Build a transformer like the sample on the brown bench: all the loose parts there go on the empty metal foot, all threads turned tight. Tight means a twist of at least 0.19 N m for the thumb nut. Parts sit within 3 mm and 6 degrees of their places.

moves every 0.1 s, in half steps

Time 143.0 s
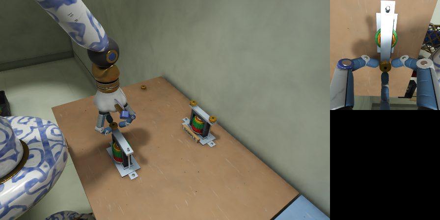C539 R470621369501600501401501489031t500477632i520512632m480511632e434495332

R499500496500508500500
R501500496500526500500i496498500m504498500
R499500498500546500500t500499500i496498500m504498500
R500500500500576500500t500498500i496498500m500499500
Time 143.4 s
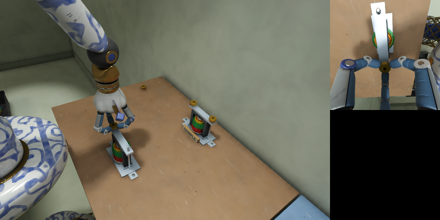C539 R470621368501600501400501507023t500480633i517510633m483510633e433495333

R500500500501602502500t500501499i498499499m501498499
R502500499501612502500t500505498i495497496m506496496
R502500499500614500500t500508496i491495493m510493493
R500500500500616500500t500507496i490495493m511493492
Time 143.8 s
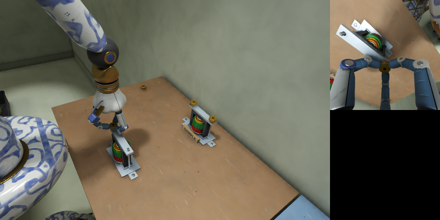C539 R470621368501600501435500576021t500481632i516508632m484511632e431494336

R500500500501616502500m510492493
R501500497501616502500
R501498497501616502500
R501498497501616502500
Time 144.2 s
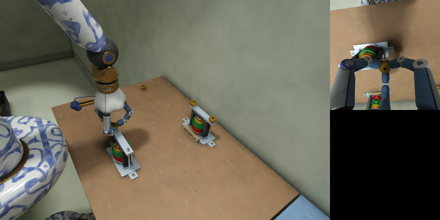C539 R470621369501600502514498599021t500482631i516508632m484510632e429494338

R501500497501616502500
R501500497501616502500
R499498498501614502500
R499500498501614502500
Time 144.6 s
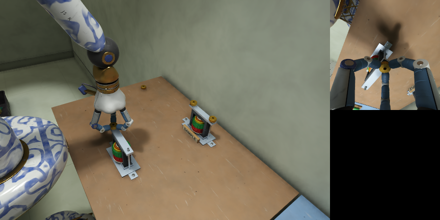C539 R470621369501600502584498555021t500482631i516508632m485510632e428494341

R499500496500616500500
R499498496500616500500
R499500496501616502500
R499500496501616502500
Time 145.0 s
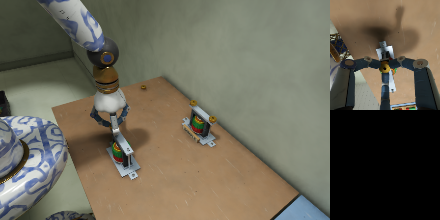C539 R470621369501600501596499473021t500481632i516508632m485510632e427494343

R499500498501616502500
R499500498500616500500i489497493m509494494
R499498498500616500500
R499498498500614500500
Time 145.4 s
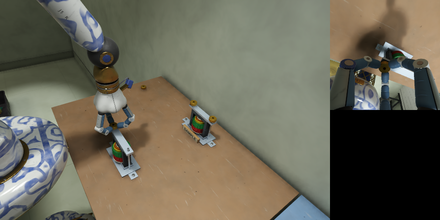C539 R470621368501600501543501410021t500481632i516508632m485509632e425494345

R499500498501614502500
R499500498500616500500
R499498498500608500500
R499498498502568499500
